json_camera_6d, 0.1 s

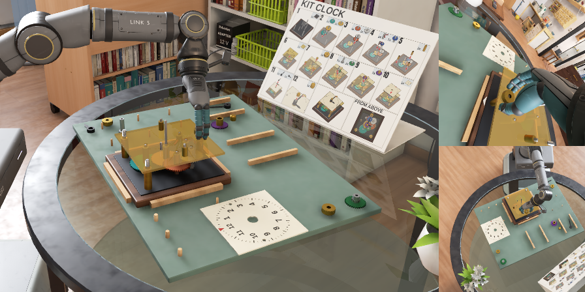R -40 -36 1184, -3 87 49, 10 49 -86, 33, tips 12 16 104, 20 62 105, 6 62 105. Base. Camera 649, 3 -87 -49
{"arm": {"position": [-0.040, -0.036, 1.184], "rotation": [0.994, -0.029, 0.104, 0.105, 0.492, -0.864], "gripper": 0.033, "thumb": [0.012, 0.016, 0.104], "index": [0.020, 0.062, 0.105], "middle": [0.006, 0.062, 0.105]}, "base": [0.000, 0.000, 0.000]}

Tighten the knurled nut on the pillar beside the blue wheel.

{"arm": {"position": [-0.040, -0.035, 1.184], "rotation": [0.876, -0.217, 0.432, 0.482, 0.443, -0.756], "gripper": 0.033, "thumb": [0.012, 0.016, 0.104], "index": [0.020, 0.062, 0.105], "middle": [0.006, 0.062, 0.105]}, "base": [0.000, 0.000, 0.000]}
